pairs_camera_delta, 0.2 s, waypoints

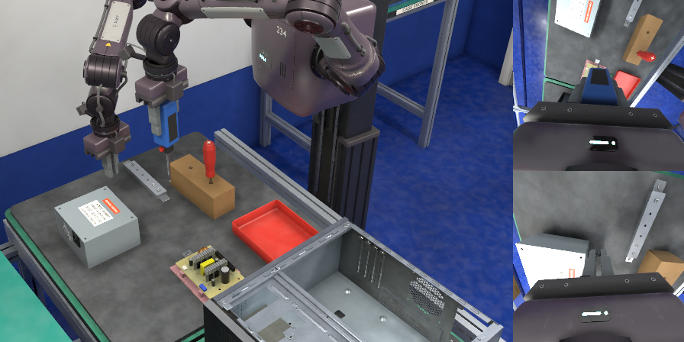R -364 -1 1751, -2 80 61, 60 -47 64, 8. L -195 -101 1483, -2 79 61, 59 -49 65, 42. Base. Camera 1183, 2 -79 -61

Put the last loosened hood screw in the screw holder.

R: position x=+12 y=-13 z=+48 rotation rx=+0.1 ry=-0.2 rz=-0.4 grip=-8 | L: position x=+0 y=-2 z=+0 rotation rx=-0.1 ry=+0.0 rz=+0.0 grip=-10 | base forward=+0 left=+0 turn_left=+0.0
